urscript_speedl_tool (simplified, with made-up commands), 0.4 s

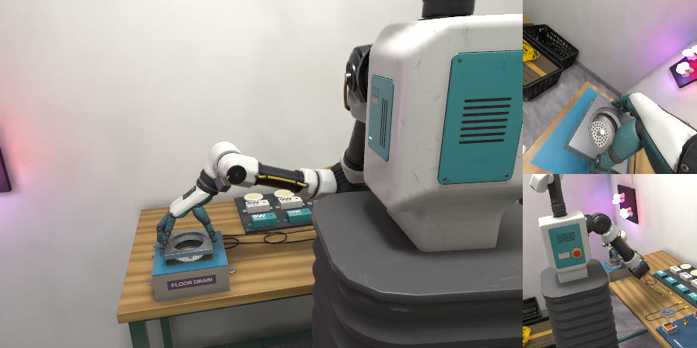R -195 462 823, -1 100 -2, -98 -2 -19, 96, tips 15 -14 122, 21 109 123, 4 108 125, -12 108 121, -28 101 104. Base. Camera 1384, -1 34 94, 100 4 0

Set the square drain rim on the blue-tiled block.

speedl(in_tool([-0.003, -0.002, 0.034, 0.00, 0.00, 0.01]), a=5)
rq_move(9)
set_thumb([0.000, 0.000, 0.000])
set_index([0.000, 0.000, 0.000])
set_middle([0.000, 0.000, 0.000])
set_ring([0.000, 0.000, 0.000])
set_little([0.000, 0.000, 0.000])
set_base([0.000, 0.000, 0.000])
